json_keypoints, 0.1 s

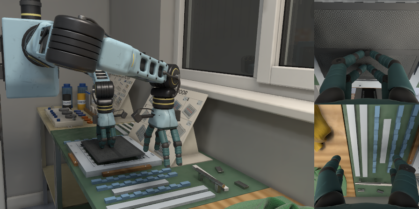R 347 -375 135, 0 0 -100, 0 100 0, 112, tips 19 -66 131, 19 66 131, -19 66 131, -19 -66 131. L 310 22 48, 4 2 -100, 1 -100 -2, 10, tips 19 14 130, 19 -12 131, -19 -6 130, -19 7 130. Base. Camera -34 -1079 421, 45 87 -18, 89 -45 3
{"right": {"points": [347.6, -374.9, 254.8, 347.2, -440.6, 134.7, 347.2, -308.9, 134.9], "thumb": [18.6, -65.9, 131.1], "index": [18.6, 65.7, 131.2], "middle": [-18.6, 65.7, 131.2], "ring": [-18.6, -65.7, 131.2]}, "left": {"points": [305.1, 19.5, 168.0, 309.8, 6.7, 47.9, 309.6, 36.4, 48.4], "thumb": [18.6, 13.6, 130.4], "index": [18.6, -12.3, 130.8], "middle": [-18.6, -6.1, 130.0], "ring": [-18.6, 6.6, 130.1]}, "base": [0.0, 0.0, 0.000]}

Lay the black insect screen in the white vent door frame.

{"right": {"points": [347.8, -375.0, 254.6, 347.4, -440.7, 134.5, 347.3, -309.0, 134.8]}, "left": {"points": [306.3, 17.7, 162.6, 310.4, 11.9, 42.4, 310.2, 31.9, 43.1], "thumb": [18.6, 9.8, 129.2], "index": [18.6, -6.6, 128.1], "middle": [-18.6, -2.0, 128.1], "ring": [-18.6, 2.5, 128.2]}, "base": [-0.1, 0.0, 0.000]}
